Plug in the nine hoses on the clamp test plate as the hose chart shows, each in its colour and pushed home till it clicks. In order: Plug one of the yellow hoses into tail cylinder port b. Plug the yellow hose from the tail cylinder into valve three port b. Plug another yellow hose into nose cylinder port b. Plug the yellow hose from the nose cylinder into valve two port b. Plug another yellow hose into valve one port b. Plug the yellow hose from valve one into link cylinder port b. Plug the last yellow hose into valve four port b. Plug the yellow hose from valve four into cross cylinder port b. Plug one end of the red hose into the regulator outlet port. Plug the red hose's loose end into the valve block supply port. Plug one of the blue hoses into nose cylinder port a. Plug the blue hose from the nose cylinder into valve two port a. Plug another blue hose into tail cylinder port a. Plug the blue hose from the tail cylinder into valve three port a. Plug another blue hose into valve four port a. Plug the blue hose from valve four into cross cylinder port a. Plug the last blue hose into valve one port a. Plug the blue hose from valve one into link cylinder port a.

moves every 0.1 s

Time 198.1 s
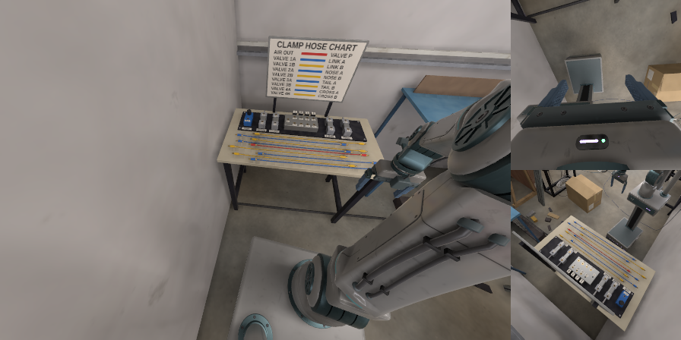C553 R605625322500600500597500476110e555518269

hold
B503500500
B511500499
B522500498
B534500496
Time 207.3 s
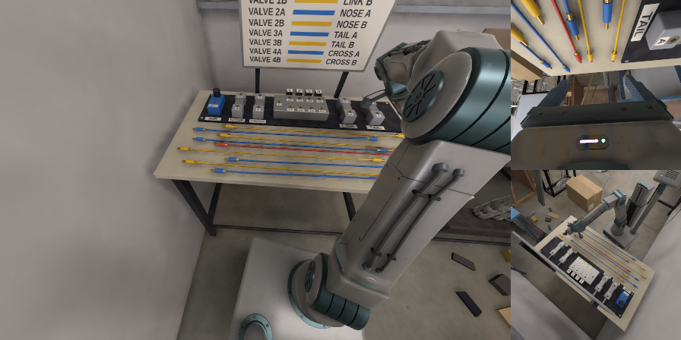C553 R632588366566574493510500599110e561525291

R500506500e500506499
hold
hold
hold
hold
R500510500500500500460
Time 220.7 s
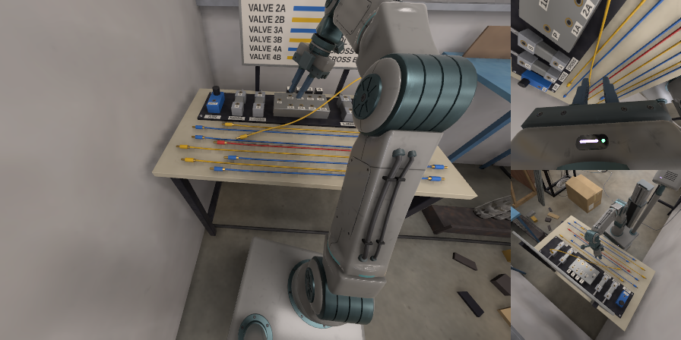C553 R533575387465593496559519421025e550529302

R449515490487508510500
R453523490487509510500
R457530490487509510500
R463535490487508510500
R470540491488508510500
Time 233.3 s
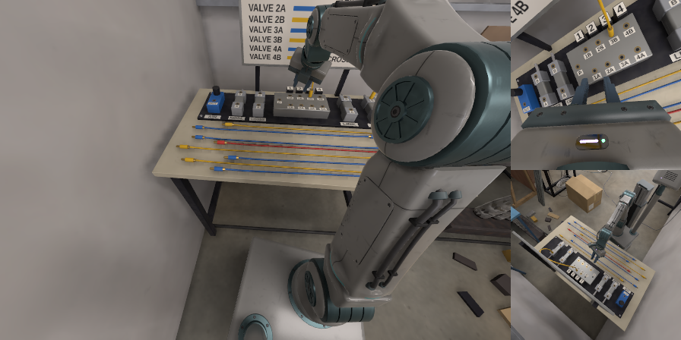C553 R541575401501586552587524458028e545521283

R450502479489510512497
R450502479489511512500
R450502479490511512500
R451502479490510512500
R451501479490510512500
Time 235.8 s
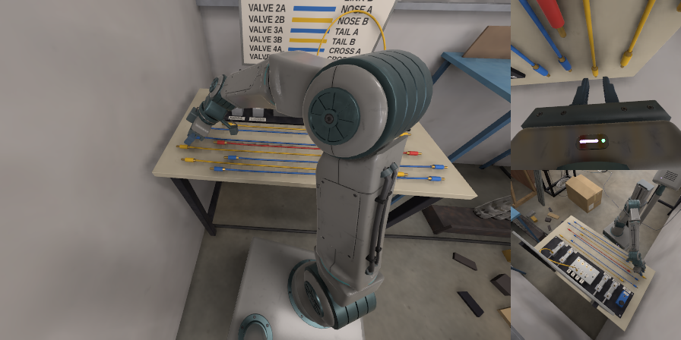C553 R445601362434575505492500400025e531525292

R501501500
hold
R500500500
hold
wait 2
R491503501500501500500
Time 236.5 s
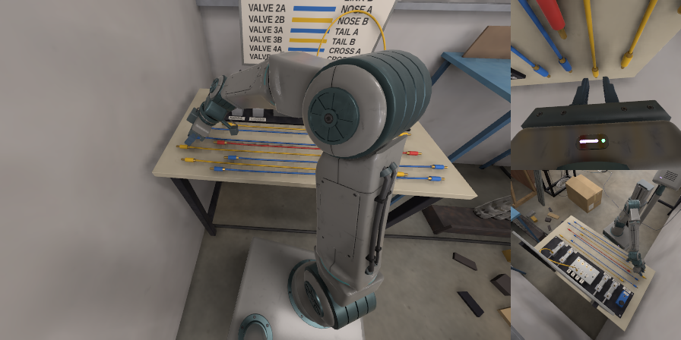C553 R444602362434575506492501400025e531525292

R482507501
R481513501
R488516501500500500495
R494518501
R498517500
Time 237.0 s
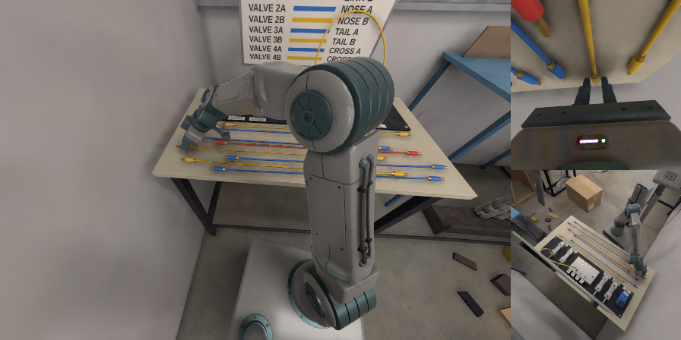C553 R437610363434575506492500400020e527529297

R500510500
hold
R500503500500500500497
hold
hold
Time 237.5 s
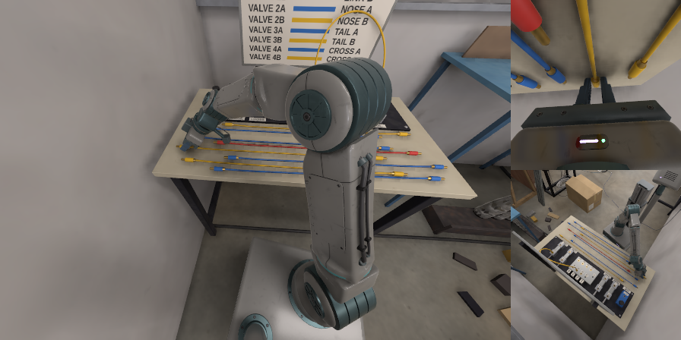C553 R437611363433574506492501400018e527529298

R500503500499500500482
hold
hold
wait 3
R501493501501500498500
R501482501502498497500
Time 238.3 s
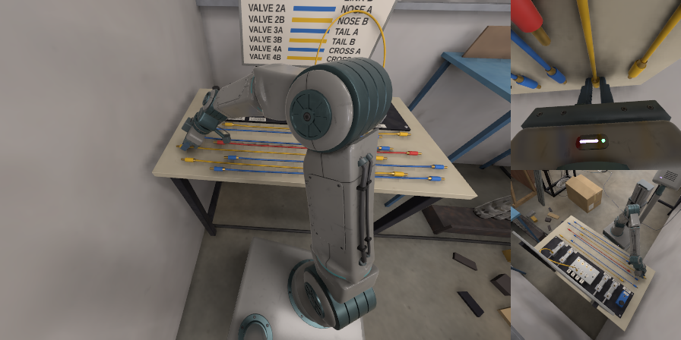C553 R438610363434575506492501400013e527529298

R502471503505495494500
R505467505507492491500
R505465506509490489500
R505465507510489488500
R506467509510489488500
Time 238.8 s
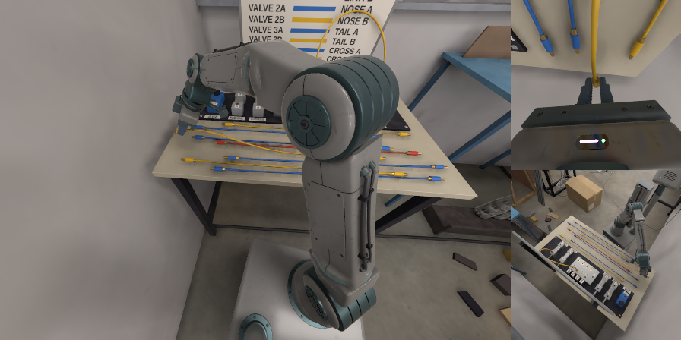C553 R440593365446584508508514401013e525527293

R508470511509490489500
R510475513509490489500
R511479515510490489500
R513483519510490489500
R515486522509490489500
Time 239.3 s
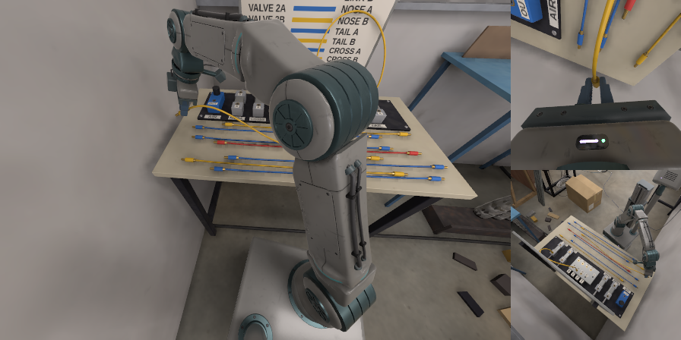C553 R445579373462591515531527409013e521529295

R517491525509489489500
R519494528510489488500
R521497530510490488500
R521499531510490489500
R521500532510490489500
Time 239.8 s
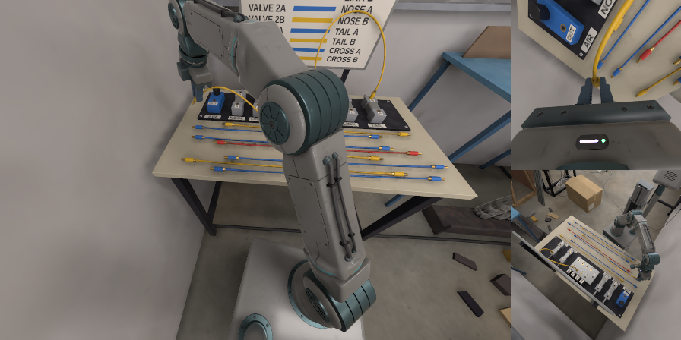C553 R456576388479594525554533423013e518534302

R521500531510490489500
R521500531510490489500
R523500532510490489500
R522500532509490489500
R521500531509490488500
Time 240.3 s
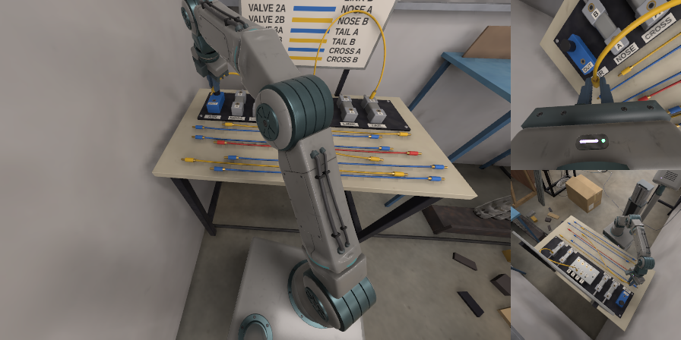C553 R467576405492592539574531441013e517539309

R521499531510490488500
R521499532510489489500
R522499532510489489500
R522500533510490489500
R522502533510490489500
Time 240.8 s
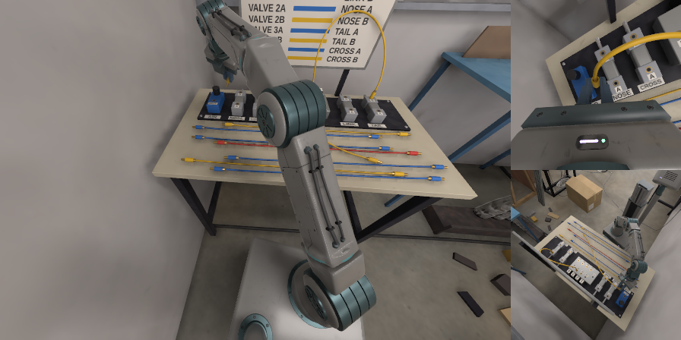C553 R479576423502584554590522462013e517543314

R521504534510490489500
R516508529510490489500
R510512523510490489500
R505519518510490489500
R502523515509491490500
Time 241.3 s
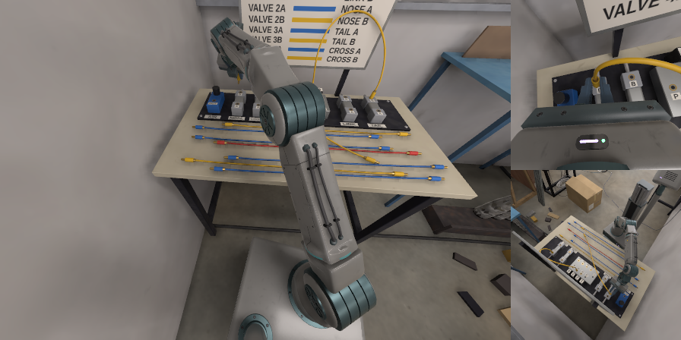C553 R486582437507572569598507483013e518545317

R501519509506493493500
R500511502504496496500
R500505499502498498500
R500502500
hold
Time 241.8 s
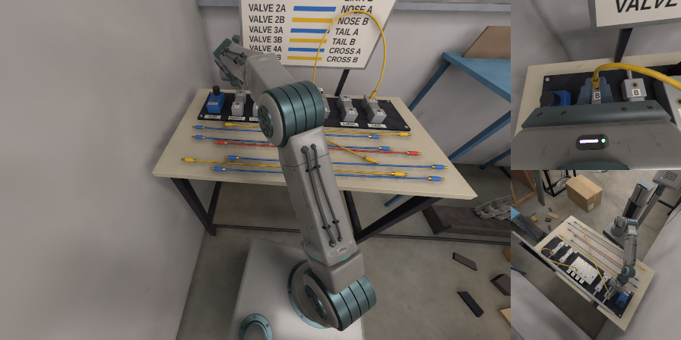C553 R487588439507567574600500491013e518544316

R500501500500500500500
hold
hold
hold
R500504500
R500509500
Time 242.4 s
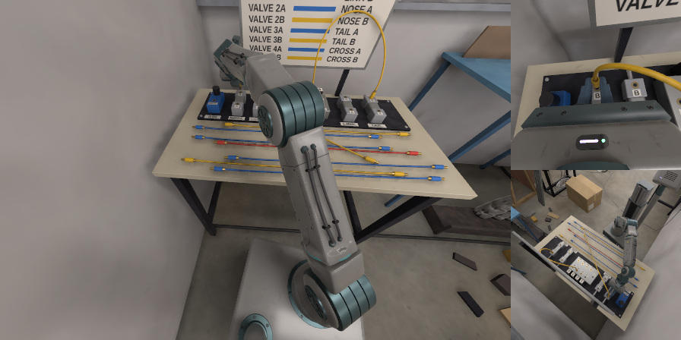C553 R486589439507567574600500491013e517544316

R500511500
R501508500
R501507500
R500506500
R500505500
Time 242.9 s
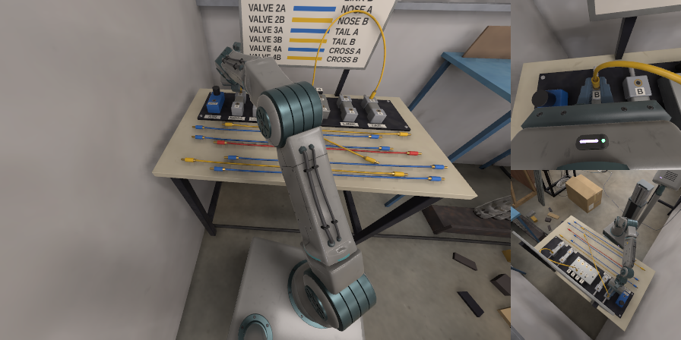C553 R487593440507567574600500491013e517545316

hold
hold
R500508500
R500513500
R500517501
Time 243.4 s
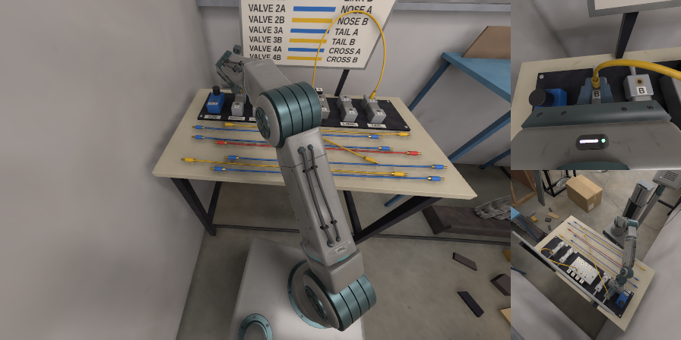C553 R486595440507566575600500491013e516545316

R500517501
R500519501
R500521502
R501518502
hold
R500517501
R501517501
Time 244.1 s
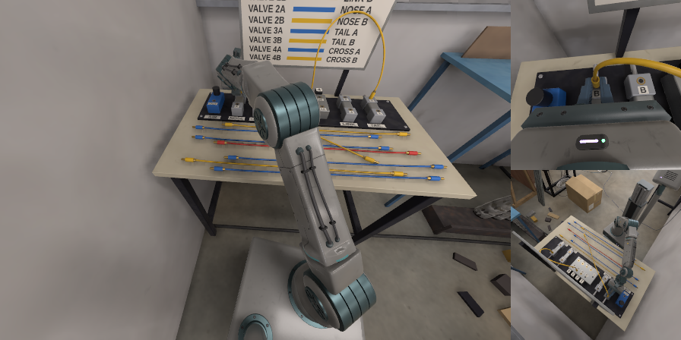C553 R486596440506565576600500491013e515545316

hold
R501511501
R501505501
R501501501
R501497500
hold
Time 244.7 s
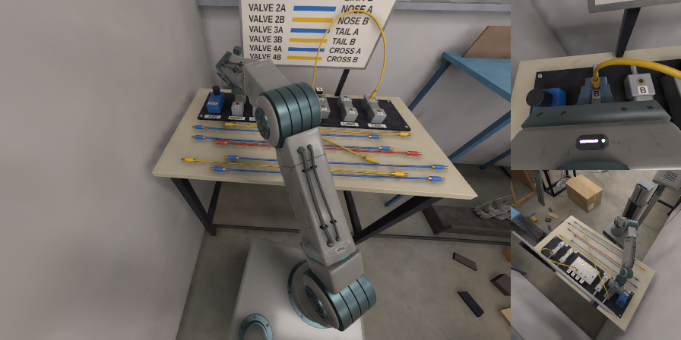C553 R487596440507567574600500491013e516545316

hold
R501497500501500500515
hold
R500500499
hold
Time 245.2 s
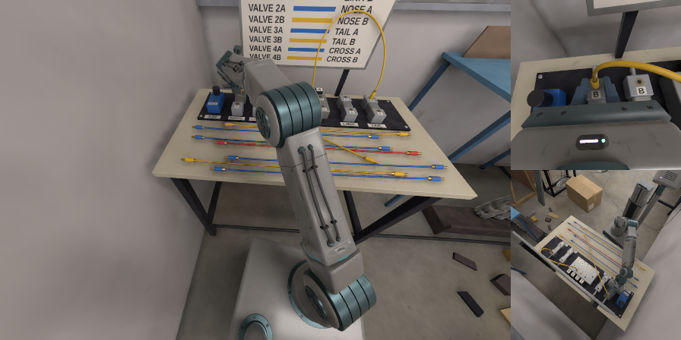C553 R487595440507566574600500491028e517545316

R498499498
R498492491
R499484484499500499500
R501476478497499499500
R502471476494497498500
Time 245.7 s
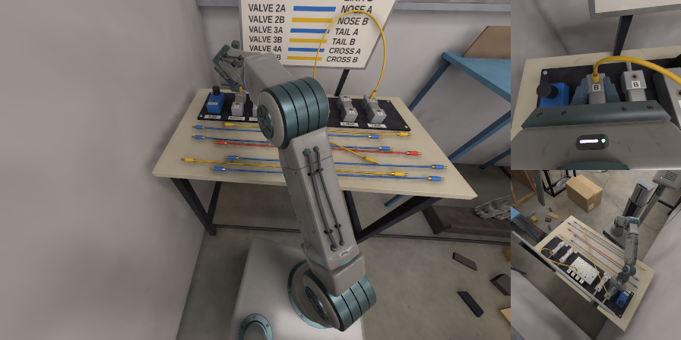C553 R486589434507568573600499492028e518540311

R505464473490495496500
R507460470487494495500
R512460469485493494500
R516462468484492494500
R524471468484492494500
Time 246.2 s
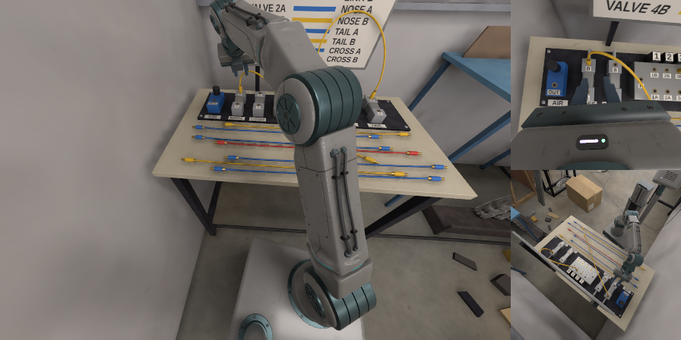C553 R491569418506582557599489504028e525534306

R531481468484492494497
R539492470484492493497
R544500471484493493500
R548506471485493494500
R548509472485493494500
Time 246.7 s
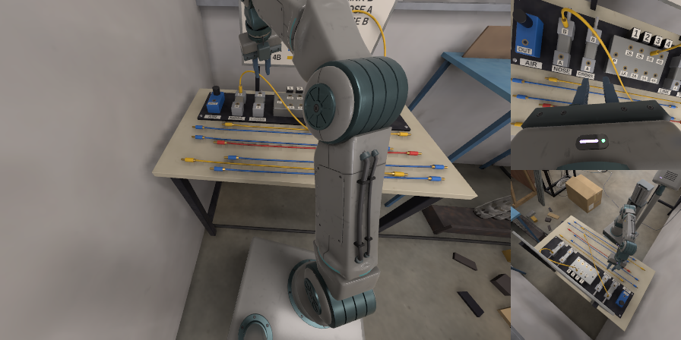C553 R512565401510594533596482522025e534529301

R549509473485493494500
R548509473485493494500
R549509473485494494500
R548509473486494494500
R548509473486493494500
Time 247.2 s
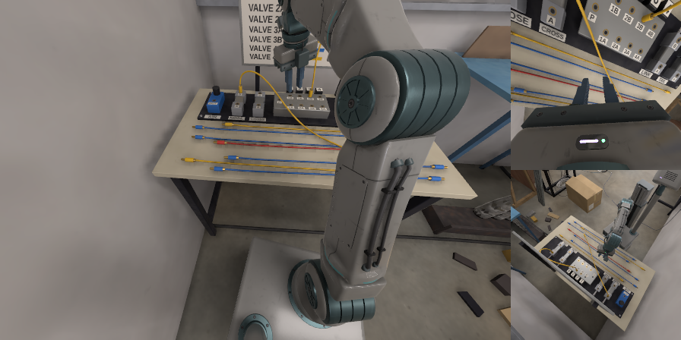C553 R535569388517598511590480538025e543526296

R548508472485493494500
R548508473485493494500
R548509474486493494500
R547508473486494494500
R546509473486494493500
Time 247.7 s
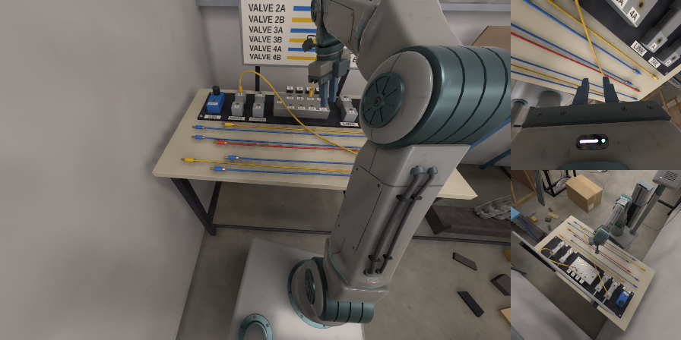C553 R563574371528595486581484556025e548524292

R546515474485493493500
R544521474485492493500
R538528477484492494500
R533534478485493494500
R527539481486494494500
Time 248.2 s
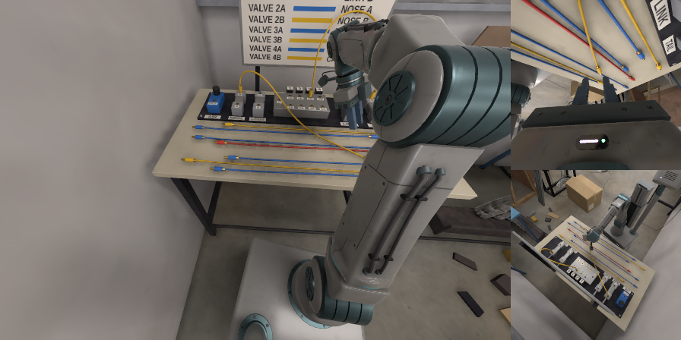C553 R585587358542584465571493570025e551524292

R522539484487494494500
R514530489491495496500
R508519494495497497500
R504508496497498498500
R502504499
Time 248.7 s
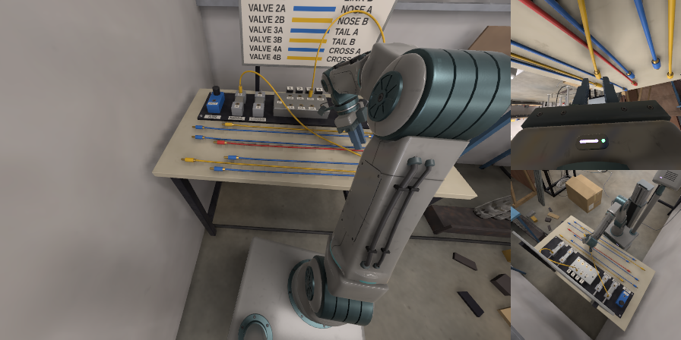C553 R592601352551574457565499576025e553526296

R501502499
hold
hold
hold
hold
R507502495500497500497
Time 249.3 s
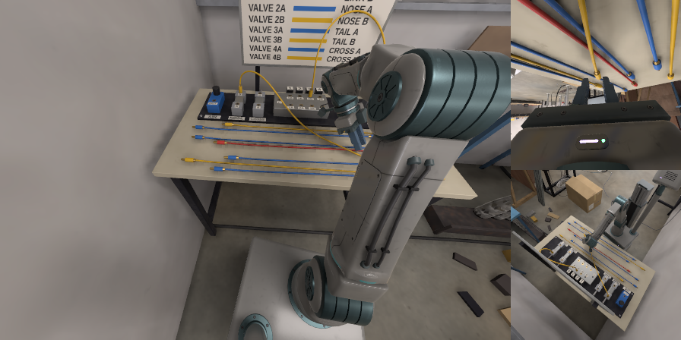C553 R593602352551574457565500576024e553526296

R515504490500494500495
R521505486500492500500
R522508486500491500500
R516512490500493500500
R508515495
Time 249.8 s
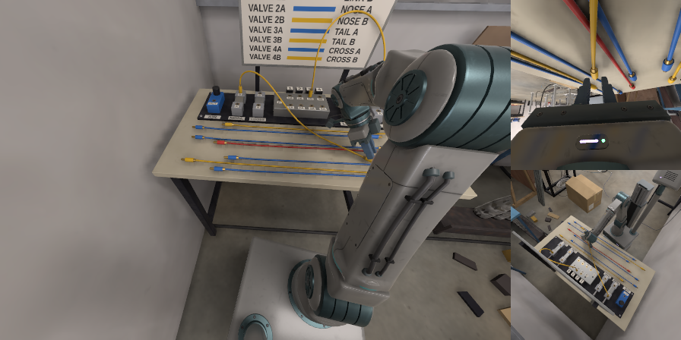C553 R602606346556574464554500584020e554523290

R503516498
R501515498
R500510500
hold
R500504500500500500497
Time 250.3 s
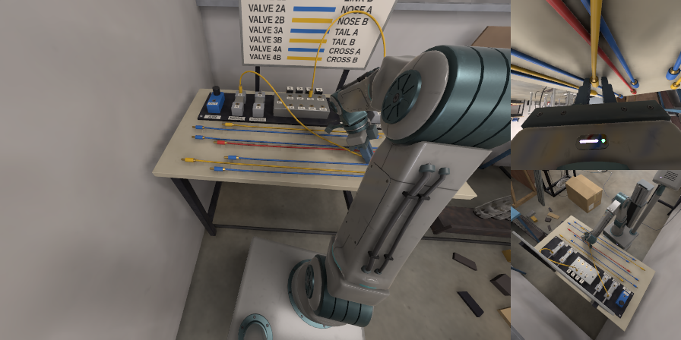C553 R603610346557574463554500584020e554524292

hold
R499504499501500501481
hold
hold
R500504500
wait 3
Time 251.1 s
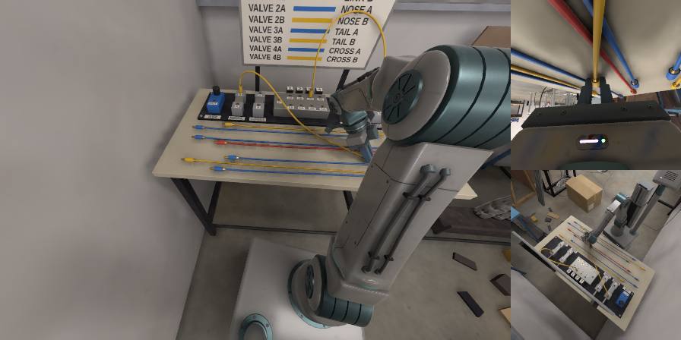C553 R603610345557574464554500584014e554524292

R498492500501500501500
R496479500503501502500
R492462500506504503500
R488453501509505504500
R485450502511506505500
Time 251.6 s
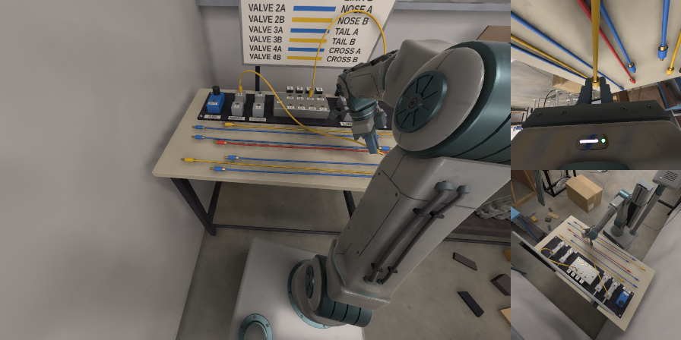C553 R599596345552579468558495581014e552521283

R484449502511506505500
R485449502511506505500
R485448501512506505500
R485448501512506505500
R485449502512506505500
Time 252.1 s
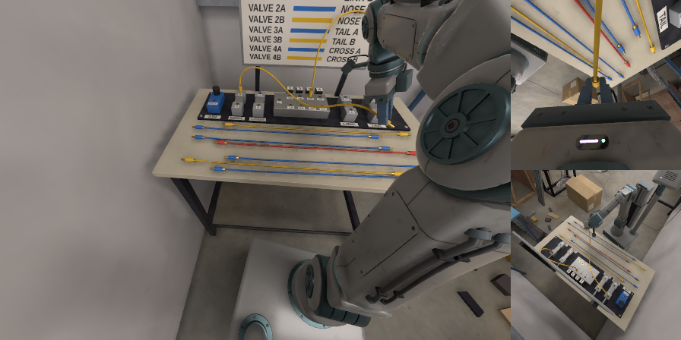C553 R591568346541589482568483572014e550518271

R485449503512505506500
R484449505513505506500
R482451510514506506500
R480455517515506506500
R478462526515507507500
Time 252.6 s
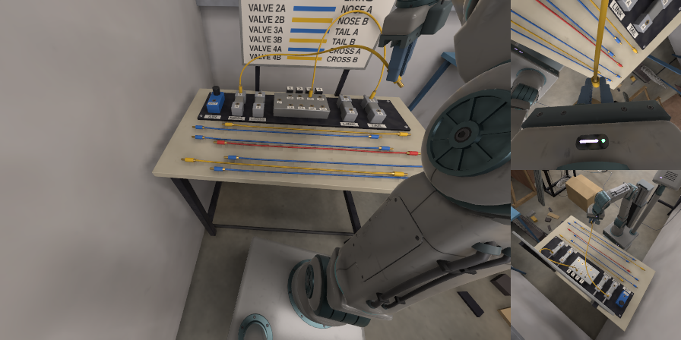C553 R581541351530595502577474559013e549518270

R476469533515507507500
R475479541515507507500
R474487546514507508500
R474496550513507508500
R474502550512507508500
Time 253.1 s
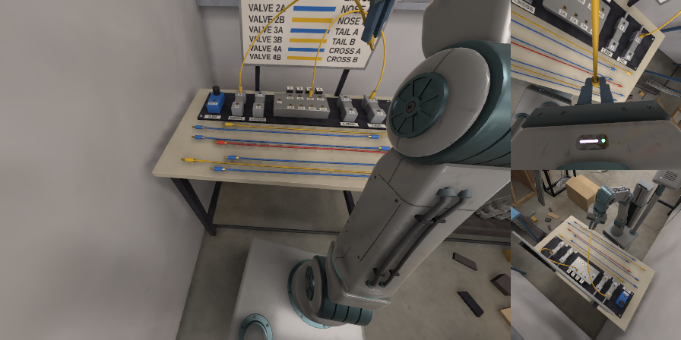C553 R569530370520596522586472542013e550521285

R474504549511507508500
R475506550511508507500
R477511550511508507500
R480516549511507508500
R486522547512507508500
